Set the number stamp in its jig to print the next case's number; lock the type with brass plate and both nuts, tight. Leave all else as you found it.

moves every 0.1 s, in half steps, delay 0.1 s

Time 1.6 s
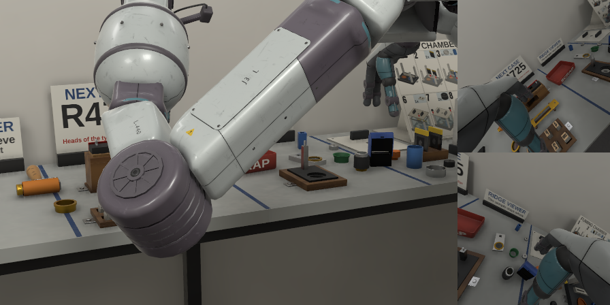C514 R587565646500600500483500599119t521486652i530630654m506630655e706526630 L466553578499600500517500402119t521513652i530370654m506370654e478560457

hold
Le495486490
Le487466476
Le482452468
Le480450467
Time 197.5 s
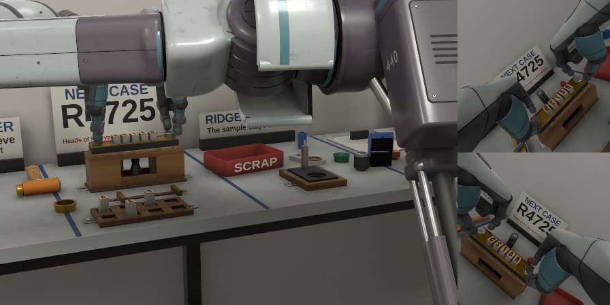C514 R467574633497600504444495583016t521532653i523583655m509554592e594486624 L427571618499600508517508402016t521468653i523417655m508446591e392517479

Rt500502500i500499500
hold
hold
Lt500499500
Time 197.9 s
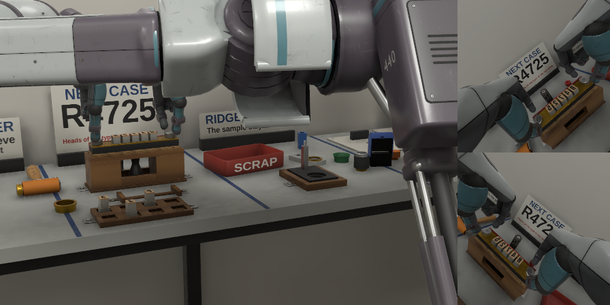C514 R466573633497600504441495580015t521533653i523583655m509554593e594486624 L426571617498600508522508403015t521467653i523417655m508446592e391517479

hold
R500488500500498500500 L501488498
R501462498 L500464494500502500500
R515442488500496500500t500497500i500503500e524460494 L498448476498506499500t500504500i499496500
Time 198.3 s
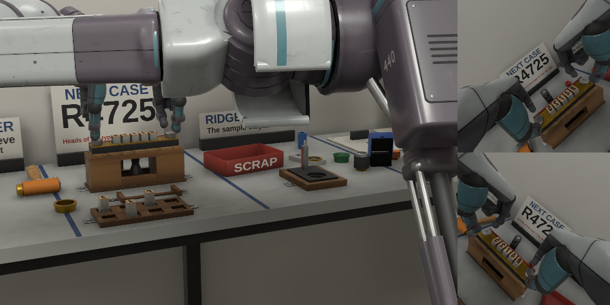C514 R465570633497600504440495580015t521533653i523583655m509554593e595485624 L426568617498600508521508403014t521466653i523417655m508446592e392517478

R539436474498490499500t500494500i499506500 L494446447496512499500t500508500i499493500
R561442460497484497500t500490500i499509500 L492454421494516498500t500511500i498490500
R575458451497480497500t500489500i499511500e581468499 L491464407494520498500t500511500i499489500e524578428
R580472448495478496500t500490500i499510500e584474498 L491474407494520500500t500509500i499491500
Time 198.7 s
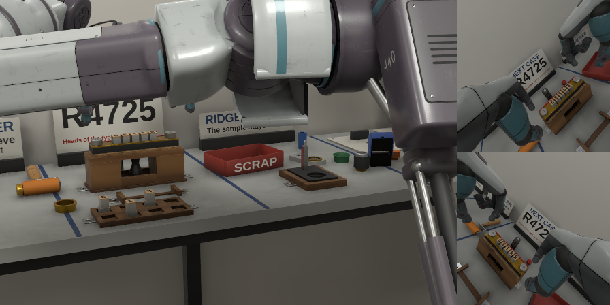C514 R477558625497600503432496573028t521525654i522592655m509554593e608476623 L424557602500600505510505401029t521477653i522407655m508446593e395531465

R577478451495478496500e580482497 L491480412492518499500
R563480461495482496500e566482494 L492482429492516499500
R547486470495488496500e544490495 L494486447494512500500
R528492482497492497500e529496498 L495492466496508501500
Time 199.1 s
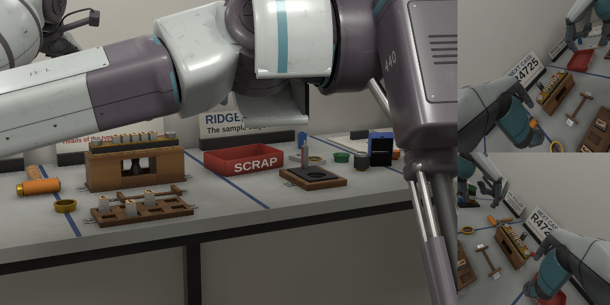C514 R491553616499600501423499564038t521518654i521598655m509554593e623473621 L422553586500600502499502400037t521482653i521402655m508446593e400543455

R511500493
L498500499
hold
R500500500
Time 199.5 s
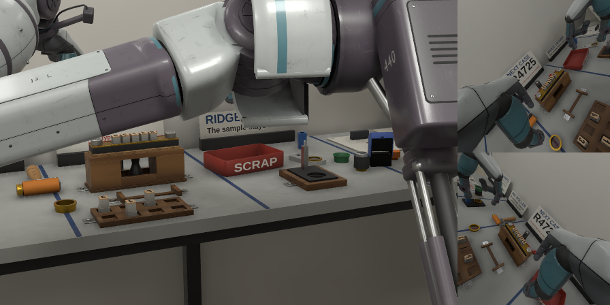C514 R492553615500600500422500562038t521518654i521598655m509554593e624473621 L421553584500600501497501400037t521482653i521402655m508446593e400543455

hold
hold
R501500498
hold
R502500501
